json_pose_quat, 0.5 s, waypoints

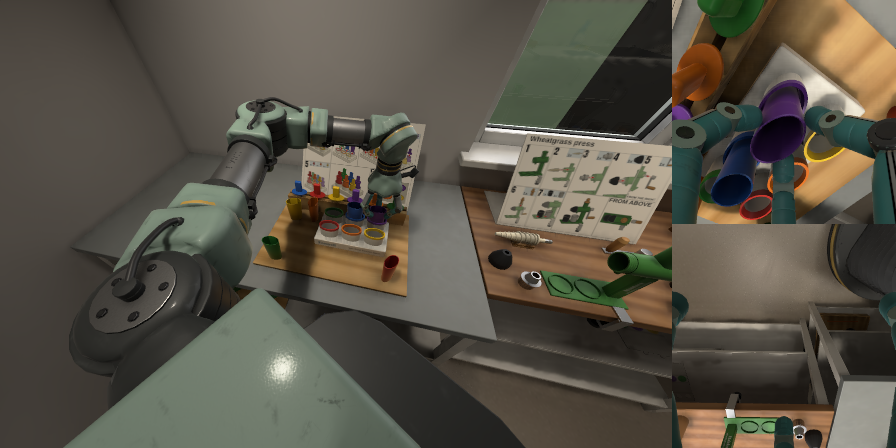R 319 -411 257, 0 0 -100, 0 100 0, 142, tips 0 -82 147, 71 41 147, -71 41 147. L 534 276 121, 1 2 -100, 6 -100 -2, 37, tips 0 26 146, 23 -14 147, -23 -14 146. Base. Head 41 47. Camera 85 52 591, 51 45 -74, 66 -75 0
{"right": {"position": [0.319, -0.411, 0.257], "rotation": [0.001, 0.000, -1.000, -0.001], "gripper": 0.142, "thumb": [0.000, -0.082, 0.147], "index": [0.071, 0.041, 0.147], "middle": [-0.071, 0.041, 0.147]}, "left": {"position": [0.534, 0.276, 0.121], "rotation": [0.011, -0.999, -0.031, -0.007], "gripper": 0.037, "thumb": [0.000, 0.026, 0.146], "index": [0.023, -0.014, 0.147], "middle": [-0.023, -0.014, 0.146]}, "base": [0.000, 0.000, 0.000], "head": [0.720, 0.824]}

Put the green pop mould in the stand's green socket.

{"right": {"position": [0.318, -0.411, 0.257]}, "left": {"position": [0.488, 0.307, 0.169], "rotation": [0.010, -0.993, -0.120, -0.002], "gripper": 0.044, "thumb": [0.000, 0.030, 0.147], "index": [0.027, -0.015, 0.147], "middle": [-0.026, -0.016, 0.147]}}
